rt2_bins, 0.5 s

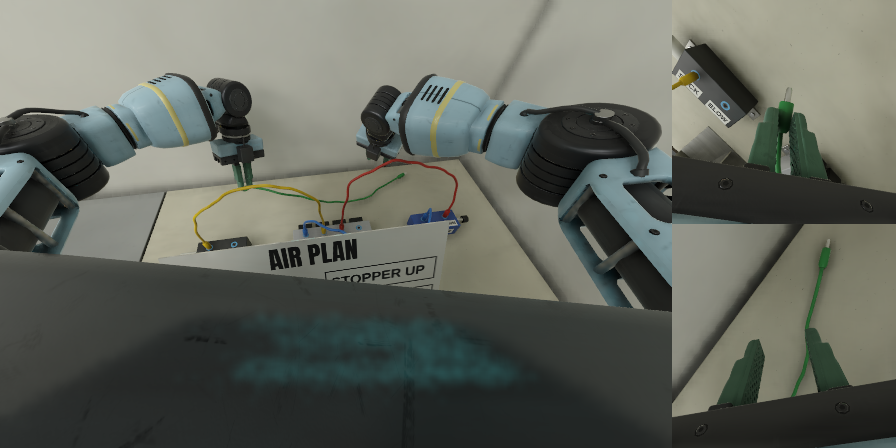R 639 -64 137, 41 -9 -91, -40 -91 -9, 40. L 503 295 132, -33 4 -94, 72 -64 -28, 12. Base. Head 6 55. Camera 95 7 573, 56 6 -82, 10 -100 0

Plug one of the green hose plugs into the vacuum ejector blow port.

0 136 102 127 97 95 154 163 77 135 125 67 166 116 255 128 128 128 128 128
